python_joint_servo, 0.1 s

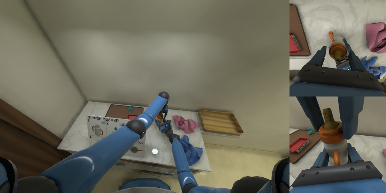R joints 0 -3 79 79 -21 94, 593 -132 51, 88 37 -29, 38 -92 0, 57. L joints -34 51 37 0 -88 -164, 595 -131 126, -1 0 -100, -31 -95 0, 72. Torso joints 791. Base. Camera 111 0 858, 69 0 -72, 0 -100 0
right.servo_j([-0.007, -0.055, 1.377, 1.387, -0.374, 1.647])
right.gripper.move(0.057)
left.servo_j([-0.592, 0.893, 0.646, 0.004, -1.545, -2.864])
left.gripper.move(0.072)
torso.move(0.791)
base.move(0.000, 0.000, 0.000)

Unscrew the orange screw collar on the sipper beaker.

right.servo_j([-0.007, -0.054, 1.375, 1.389, -0.374, 1.645])
right.gripper.move(0.047)
left.servo_j([-0.593, 0.894, 0.619, 0.003, -1.513, -2.859])
base.move(0.000, 0.000, -0.001)
